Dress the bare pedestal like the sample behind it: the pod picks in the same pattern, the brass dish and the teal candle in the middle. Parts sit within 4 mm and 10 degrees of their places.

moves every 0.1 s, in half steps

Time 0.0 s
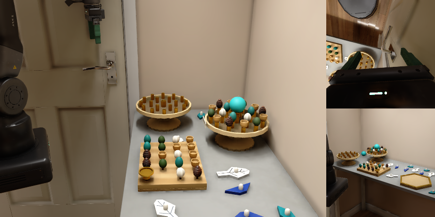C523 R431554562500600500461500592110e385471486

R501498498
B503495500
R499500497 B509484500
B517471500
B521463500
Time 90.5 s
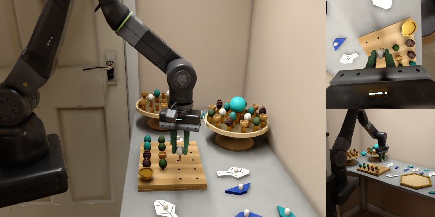C523 R513612443500600500403500523023e453486454

R489446593
R490454597
R493460600
R492464602
R489466603
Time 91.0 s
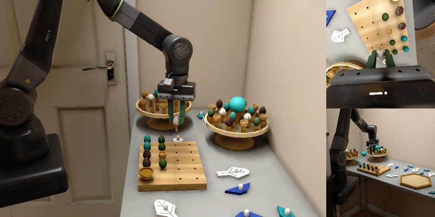C523 R512602467500600500403500523023e443481465

R489468603
R489472603
R489474603
R491476604
R491478604
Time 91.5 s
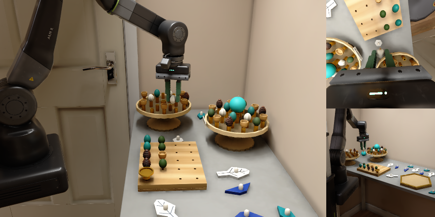C523 R510594498500600500403500523023e438481476

R491482604
R491486604
R490490601
R490494597
R491502576
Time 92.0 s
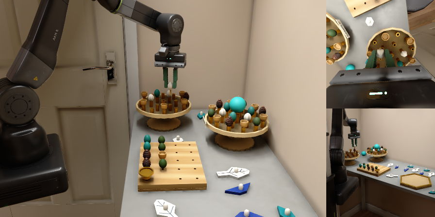C523 R508592525500600500403500523023e437485487

R495508550
R497508523
hold
R499498497
hold
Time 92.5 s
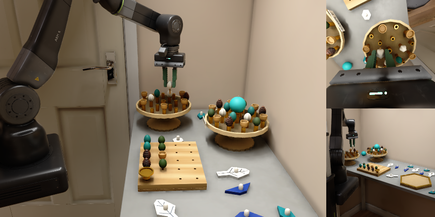C523 R508593530500600500403500523023e438487491

hold
hold
hold
R500498496
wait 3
R498524499
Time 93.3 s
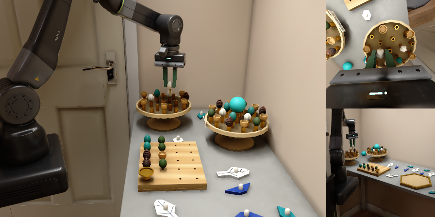C523 R508593530500600500403500523023e438486491

R498548499
R498552499
R498542499
R499534497
R499532497
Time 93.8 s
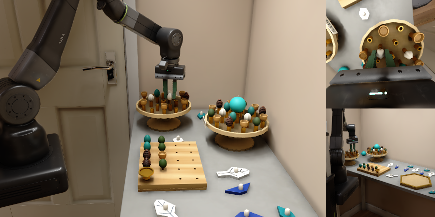C523 R508606530500600500403500523023e442490495

R499530497
R498526499
R498512499
hold
hold
R499500497500500500511
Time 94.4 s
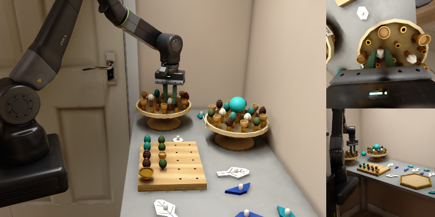C523 R508610530500600500403500523023e444492496

hold
hold
hold
R498488499
R498474499
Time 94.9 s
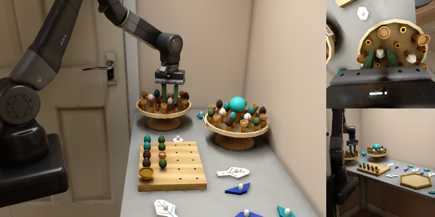C523 R508609530500600500403500523034e444492496

R497464490
R495466474
R489476451
R486486426
R484498405
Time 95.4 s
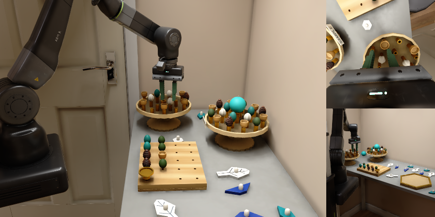C523 R505603518500600500403500523034e440487489

R483510401
R483522403
R484532405
R484542410
R483550418
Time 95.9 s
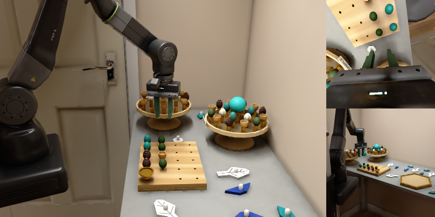C523 R501612492500600500403500523034e441483479

R487548435
R492540456
R495526474
R496510488
R497500497
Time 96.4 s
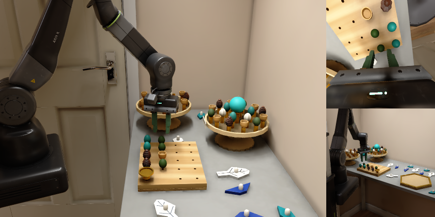C523 R499619484500600500403500523034e446485477

hold
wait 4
R497498501
hold
hold
hold
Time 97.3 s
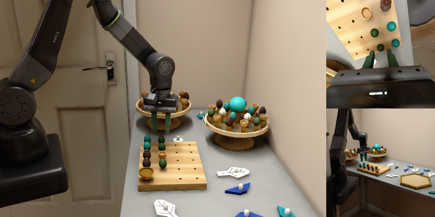C523 R499619484500600500403500523034e446485477

R498524499
R498546499
R500550500
R500536500
R498520499
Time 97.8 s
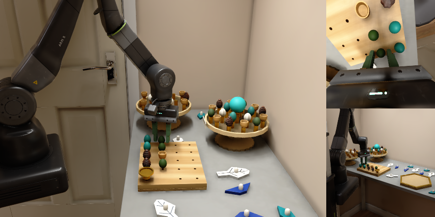C523 R500629484500600500403500523034e452490480

hold
hold
hold
R498498499500500500487
hold
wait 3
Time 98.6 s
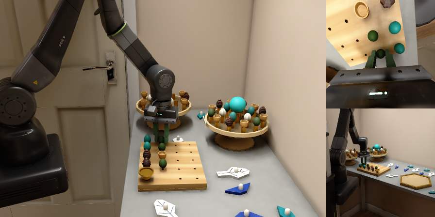C523 R499629484500600500403500523024e453491480

hold
R498490499
R498472499500500500496
R497448501
R496424505
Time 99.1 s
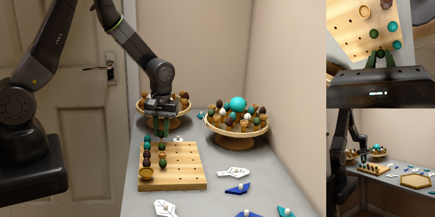C523 R499622485500600500403500523024e449488478

R492410516
R486408531
R479416548
R474424561
R469434572
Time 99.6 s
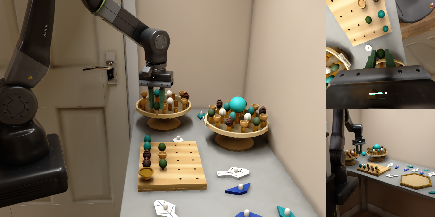C523 R495599496500600500403500523024e431478475

R467444579
R465454583
R464466587
R462476590
R461486592
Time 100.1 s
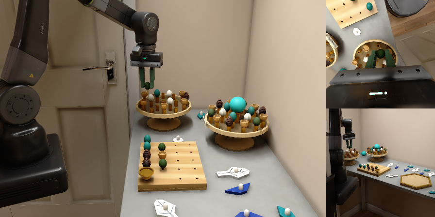C523 R485589520500600499403500523024e422476479

R462498590
R464510587
R469518574
R477518553
R486514529
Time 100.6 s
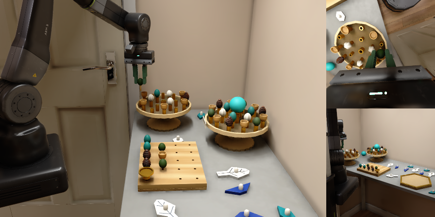C523 R478593540500600499403500523024e421479490

hold
R498500499
hold
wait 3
R500498496
hold
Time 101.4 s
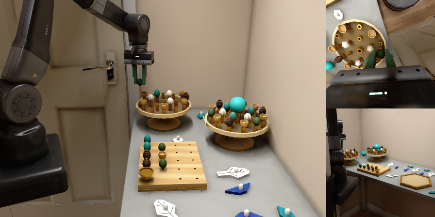C523 R478593540500600500403500523024e421480491

hold
hold
R499524497
R499548497
R501552498
R501542498
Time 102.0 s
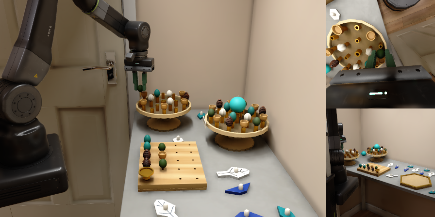C523 R478601540500600500403500523024e424482494

R499534497
R498532499
R498530499
R499524497
R499512497
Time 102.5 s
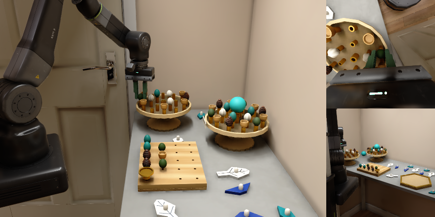C523 R478610540500600500403500523024e427485499

hold
R499500497
hold
R499500497500500500510
hold
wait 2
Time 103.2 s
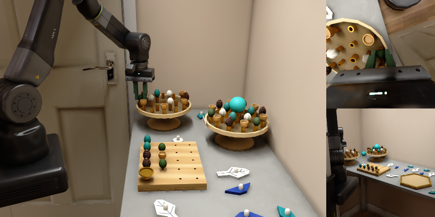C523 R478610540500600500403500523024e428486499

hold
hold
R499494497
R499478497
R500458496
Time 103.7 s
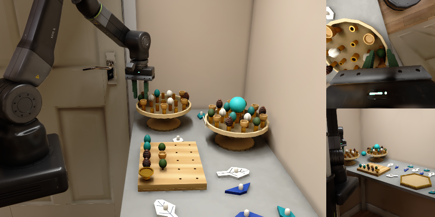C523 R478608540500600500403500523034e427485498

R501442486
R508438469
R518454443
R525478420
R529504406
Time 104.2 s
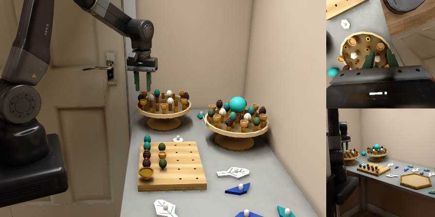C523 R481597529500600500403500523034e424479487

R531522400
R533532401
R532536403
R531540405
R530542407
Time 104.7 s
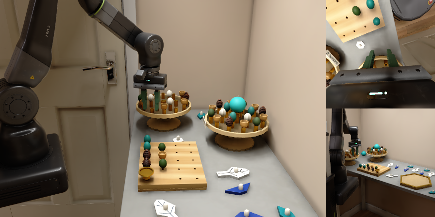C523 R490605503499600500403499523034e431479480

R530542407
R530542407
R530540407
R526536412
R521526431
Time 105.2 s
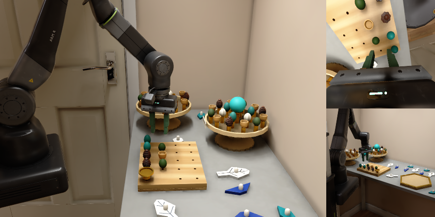C523 R498618476499600500403499523034e444483473

R515516452
R508506475
hold
hold
hold
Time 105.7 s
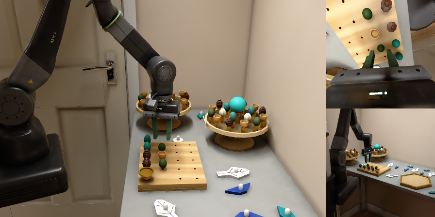C523 R500619471500600500403500523034e447485470

hold
hold
R497498501
hold
R497500501
R497500501
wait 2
R498522499
R498546499
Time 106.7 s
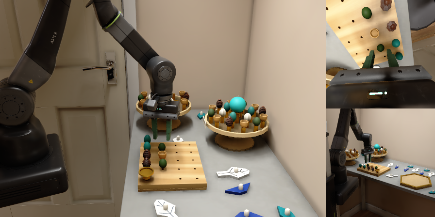C523 R500621472500600500403500523034e448485471

R498550499
R498538499
R498520499
hold
hold
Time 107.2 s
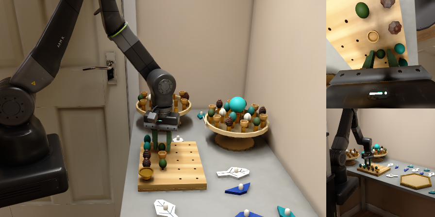C523 R500629472500600500403500523034e454490473

R498498499501500498487
hold
hold
R497498501
hold
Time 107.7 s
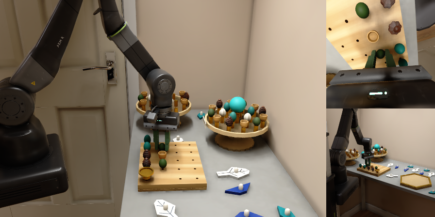C523 R500629472500600500403500523024e454490473

hold
R498496499
R498482499500500500496
R498462499
R500438506
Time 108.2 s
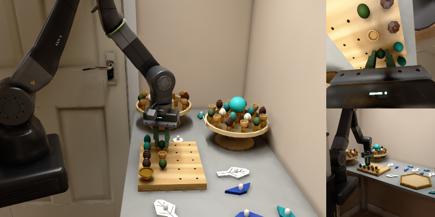C523 R500627472500600500403500523024e451488472

R502422516
R506416533
R512420550
R517430567
R517438576
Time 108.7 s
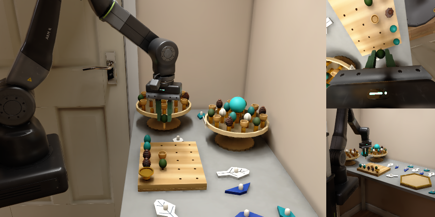C523 R503605482500600500403500523024e438480472

R520446581
R521452583
R521460588
R522468591
R523478589
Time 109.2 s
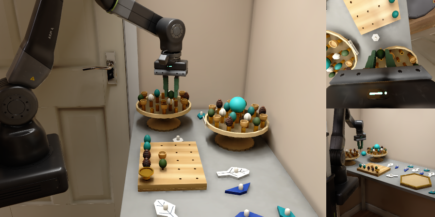C523 R508594503500600500403500523024e437482480

R521490583
R517500565
R511508543
R503506520
R500502504
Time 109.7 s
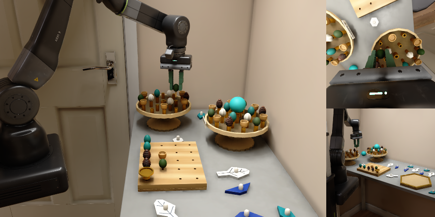C523 R513593521500600500403500523024e441486488

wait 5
R499498497
hold
hold
hold
R499524497
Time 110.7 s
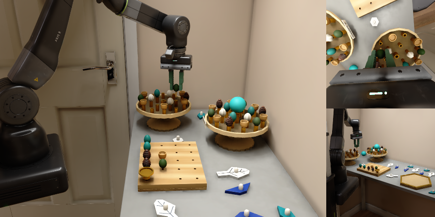C523 R514593521500600500403500523024e441486487

R499548497
R498552499
R498540499
R498534499
R499532497
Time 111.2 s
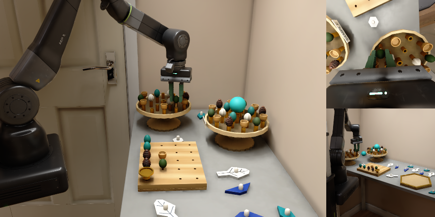C523 R514605521500600500403500523024e446490491

R499530497
R498526499
R498514499
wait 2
R499498497500500500510
hold
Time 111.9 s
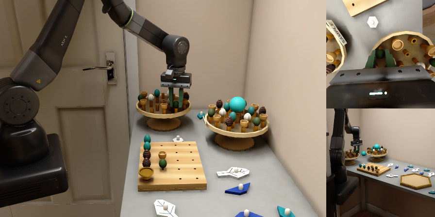C523 R513610521500600500403500523024e448492492

hold
hold
hold
hold
R498490499
R498474499
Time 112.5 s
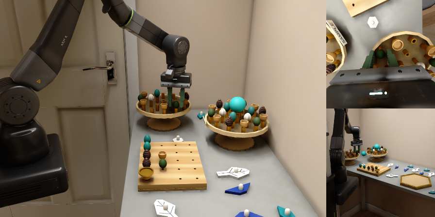C523 R513610521500600500403500523034e447492492

R496468488
R493474469
R488488444504500500500
R482500420507500498500
R480510404509500499500
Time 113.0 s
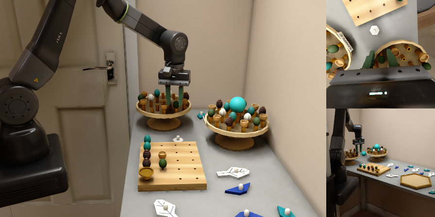C523 R511605510501600503403500523034e444487484

R480514399509500499500
R480518399510500497500
R477520401508500497500
R477522401508500497500
R479524401509500499500
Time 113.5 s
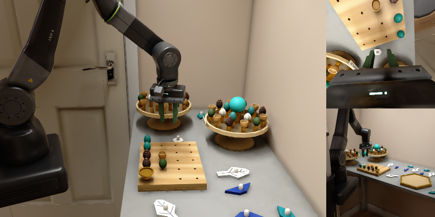C523 R505611483503599512403500523034e443482470

R481526402509500499500
R479530406508500497500
R481528422508500497500
R486522443507500498500
R492514467
